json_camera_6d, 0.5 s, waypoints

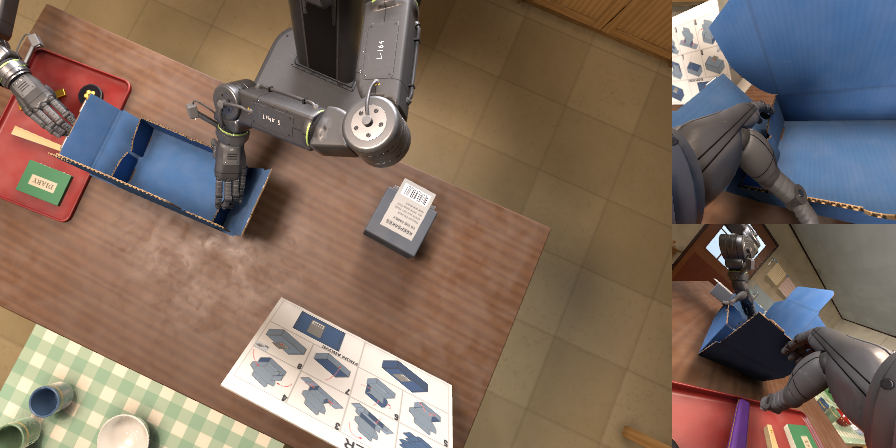R -559 -219 980, 42 53 74, 56 49 -67, 64, tips 12 1 105, 18 78 105, 3 77 105, -10 78 103, -23 79 90. L -260 -106 1002, -44 18 88, -13 -98 14, 81, tips 13 31 88, 17 -109 90, 3 -111 90, -11 -111 88, -26 -105 71. Base. Camera 1047, 1 -13 -99
{"right": {"position": [-0.559, -0.219, 0.980], "rotation": [0.717, -0.691, 0.095, 0.559, 0.488, -0.671], "gripper": 0.064, "thumb": [0.012, 0.001, 0.105], "index": [0.018, 0.078, 0.105], "middle": [0.003, 0.077, 0.105], "ring": [-0.010, 0.078, 0.103], "little": [-0.023, 0.079, 0.090]}, "left": {"position": [-0.260, -0.106, 1.002], "rotation": [-0.888, 0.050, -0.457, -0.127, -0.982, 0.138], "gripper": 0.081, "thumb": [0.013, 0.031, 0.088], "index": [0.017, -0.109, 0.090], "middle": [0.003, -0.111, 0.090], "ring": [-0.011, -0.111, 0.088], "little": [-0.026, -0.105, 0.071]}, "base": [0.000, 0.000, 0.000]}

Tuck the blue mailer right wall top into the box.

{"right": {"position": [-0.494, -0.187, 0.973], "rotation": [0.531, -0.840, 0.111, 0.670, 0.336, -0.662], "gripper": 0.064, "thumb": [0.013, 0.001, 0.105], "index": [0.018, 0.078, 0.106], "middle": [0.003, 0.077, 0.105], "ring": [-0.010, 0.078, 0.103], "little": [-0.023, 0.080, 0.090]}, "left": {"position": [-0.261, -0.102, 1.017], "rotation": [-0.891, 0.041, -0.451, -0.123, -0.980, 0.153], "gripper": 0.081, "thumb": [-0.002, 0.027, 0.089], "index": [0.015, -0.098, 0.096], "middle": [0.004, -0.111, 0.091], "ring": [-0.011, -0.110, 0.088], "little": [-0.026, -0.105, 0.070]}, "base": [0.000, 0.000, 0.000]}
